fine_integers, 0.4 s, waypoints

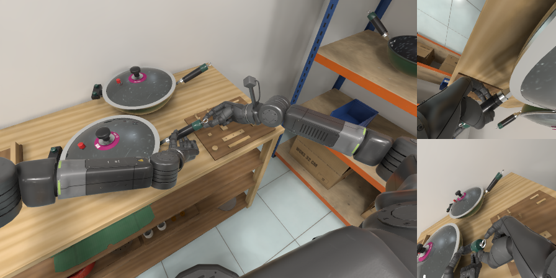R 509 -206 153, 15 88 -45, 91 -29 -28, 16, tips 15 25 124, 15 69 125, 7 44 74, -10 40 66, -21 39 59. L 519 -111 107, 97 -25 -2, 13 44 89, 24, tips 15 -27 124, 24 -66 126, 6 -66 125, -10 -43 55, -22 -42 51. Base. Head -22 50. Camera 63 -32 633, 60 -24 -77, -38 -93 0
50948,-20597,15277,-18451,-11197,-8641,1647,1490,2497,12424,1517,6913,12489,651,4375,7444,-957,3997,6610,-2137,3918,5917,51931,-11066,10676,10151,12792,6507,2387,1496,-2707,12387,2377,-6634,12556,607,-6555,12536,-1002,-4313,5548,-2187,-4193,5092,0,0,0,-3847,8712

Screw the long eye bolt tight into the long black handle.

51198,-20598,15294,-16096,-15837,-11248,1657,1488,2509,12424,1501,6906,12484,569,4380,7417,-960,3989,6611,-2075,3922,5849,51989,-11036,10691,10139,12798,6500,913,1632,-4116,11991,2336,-6049,12398,611,-5446,12040,-1034,-4258,5560,-2147,-4191,5091,-1,7,-2,-3849,8709
